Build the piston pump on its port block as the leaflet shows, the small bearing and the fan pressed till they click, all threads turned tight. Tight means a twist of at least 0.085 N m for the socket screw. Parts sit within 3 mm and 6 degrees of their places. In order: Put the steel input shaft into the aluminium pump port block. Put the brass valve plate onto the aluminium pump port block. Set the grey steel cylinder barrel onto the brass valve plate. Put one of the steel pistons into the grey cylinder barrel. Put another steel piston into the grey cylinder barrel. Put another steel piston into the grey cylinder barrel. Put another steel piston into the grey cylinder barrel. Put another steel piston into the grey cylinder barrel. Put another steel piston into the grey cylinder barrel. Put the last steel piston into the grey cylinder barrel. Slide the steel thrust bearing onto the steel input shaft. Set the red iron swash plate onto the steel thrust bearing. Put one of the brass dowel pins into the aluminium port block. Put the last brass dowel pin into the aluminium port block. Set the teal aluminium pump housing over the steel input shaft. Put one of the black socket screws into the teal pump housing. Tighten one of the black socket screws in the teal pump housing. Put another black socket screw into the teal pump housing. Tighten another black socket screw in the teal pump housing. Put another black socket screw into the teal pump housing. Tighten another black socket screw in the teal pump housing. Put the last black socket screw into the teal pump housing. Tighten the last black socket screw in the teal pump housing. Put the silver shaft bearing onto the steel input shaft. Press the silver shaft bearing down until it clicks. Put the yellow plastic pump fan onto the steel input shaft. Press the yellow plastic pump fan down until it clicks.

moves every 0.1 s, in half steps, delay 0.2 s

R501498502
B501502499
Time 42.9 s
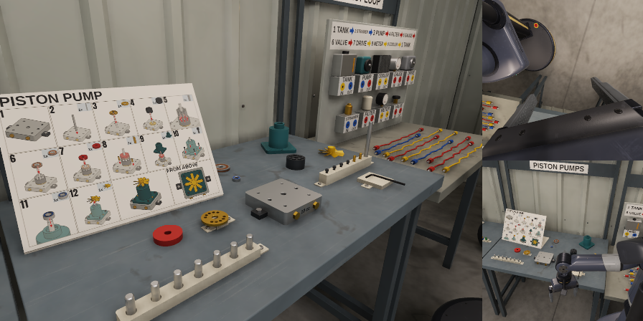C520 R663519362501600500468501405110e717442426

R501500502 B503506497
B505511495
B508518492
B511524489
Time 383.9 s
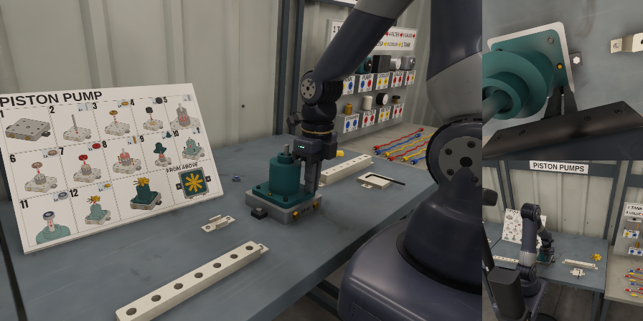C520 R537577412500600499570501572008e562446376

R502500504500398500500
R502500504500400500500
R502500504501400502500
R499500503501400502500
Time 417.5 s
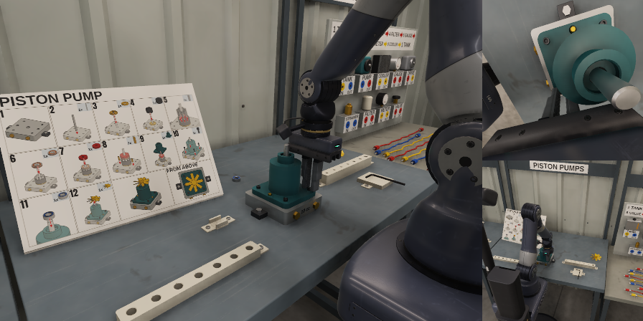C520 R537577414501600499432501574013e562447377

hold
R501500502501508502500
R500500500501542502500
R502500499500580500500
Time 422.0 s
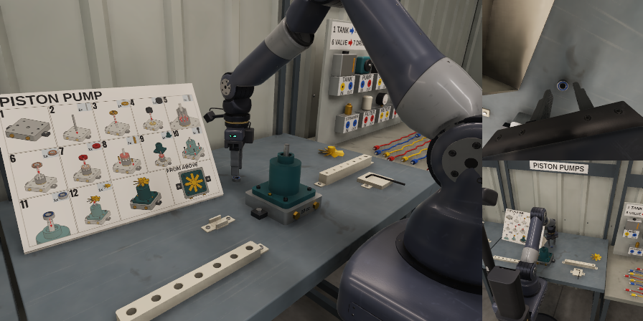C520 R494582450500600499516501599042e537469401

hold
hold
hold
R504496498
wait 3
R503512501
R503524501
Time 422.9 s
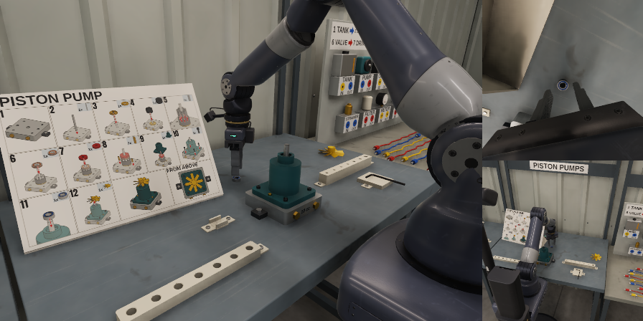C520 R494582450500600499517501599042e537469400

R502528499
R501522497
R502512499
hold
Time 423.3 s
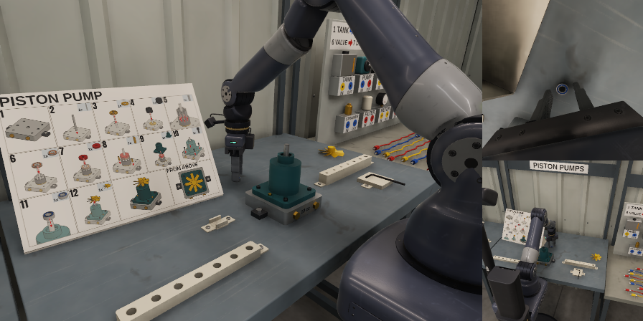C520 R494587450500600499517501599042e535471402

hold
R502498499500500500473
hold
hold
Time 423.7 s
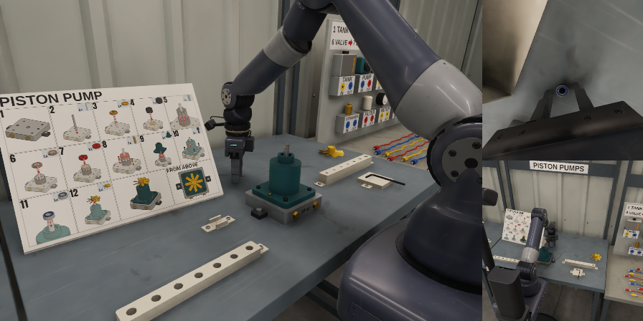C520 R494588450500600499517501599042e535472402

hold
hold
hold
hold
R502498499500500500490
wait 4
R501474497
R505448493
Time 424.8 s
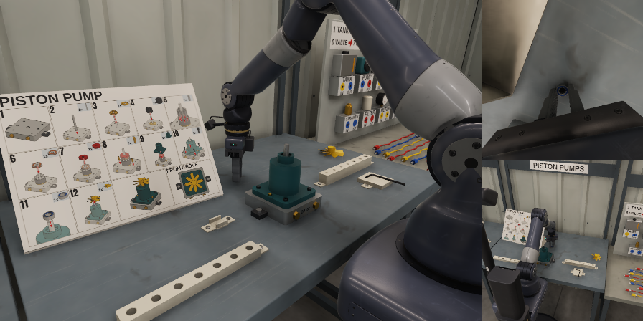C520 R494587450500600499517501599023e535472402

R518428478
R534420461
R547418441
R557420430
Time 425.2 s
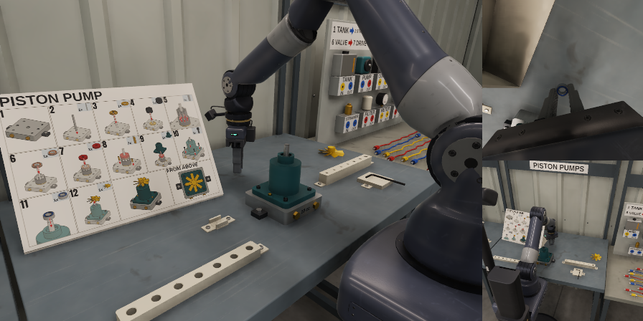C520 R495578448500600499517501599023e539466398

R561420425
R561420425
R559422426
R556428432
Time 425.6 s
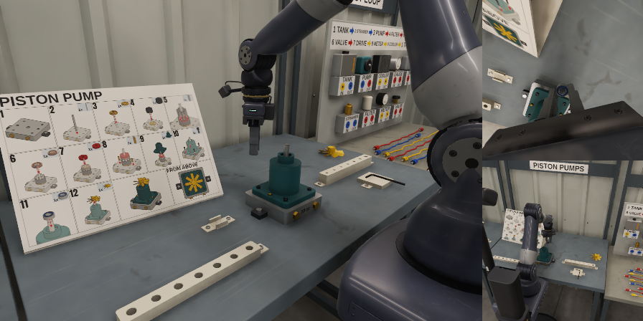C520 R507560434500600499516501599023e552451382

R548440443
R539460452
R526492467
R515518481
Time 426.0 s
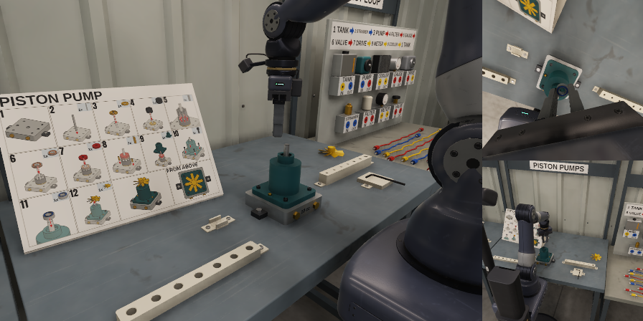C520 R518545420500600499516501599023e567443365

R508518494
hold
hold
R500500500
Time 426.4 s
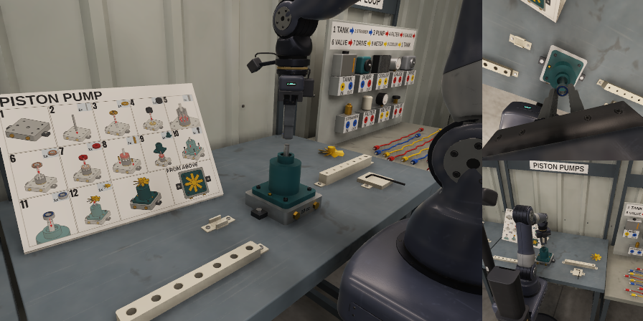C520 R522546415500600499516501599023e570442361

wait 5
R501500502
hold
hold
hold
R500510500
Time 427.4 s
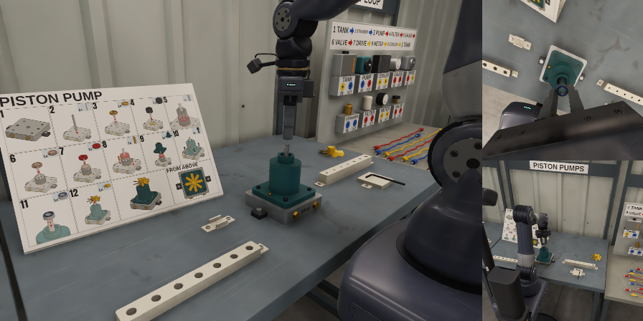C520 R522546415500600499516501599023e570442361

R500520500
R502520499
R502516499
R501510502
hold
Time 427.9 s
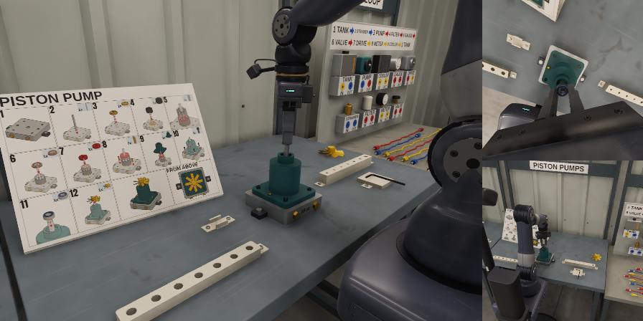C520 R522550415500600499516501599023e568443363

hold
R502498499
R502500499
R502510499
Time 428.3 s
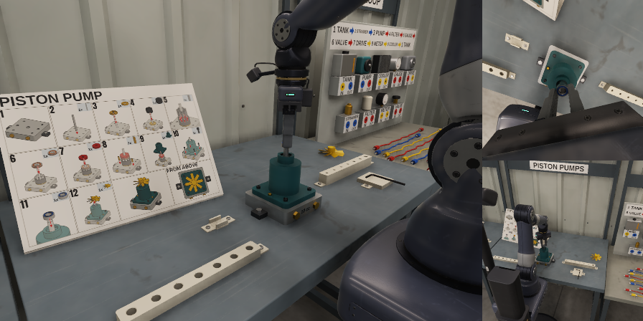C520 R522551415500600499517501599023e568443363

R500520500
R500522500
R500520500
R500512500
